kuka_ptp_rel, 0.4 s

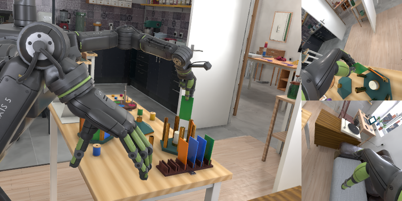R joints 8 56 45 123 70 -114 8, 331 -458 1102, 0 0 -100, 100 0 0, 96, tips 15 -12 123, 21 106 124, 4 106 125, -13 107 122, -28 104 102. L joints 100 35 -105 78 62 -93 105, 608 302 1025, 2 3 -100, -46 -89 -4, 0, tips 15 -41 124, 23 -55 125, 6 -55 125, -10 -43 56, -22 -42 51. Torso joints 448. Base. Camera 360 -902 1356, 7 96 -29, 99 -4 10

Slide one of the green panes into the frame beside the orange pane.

R: PTP_REL {A1 -0.04, A2 -0.04, A3 -0.04, A4 -0.01, A5 -0.06, A6 0.05, A7 -0.03}
L: PTP_REL {A1 -4.28, A2 -0.38, A3 -1.03, A4 -0.38, A5 -2.38, A6 3.13, A7 2.81}
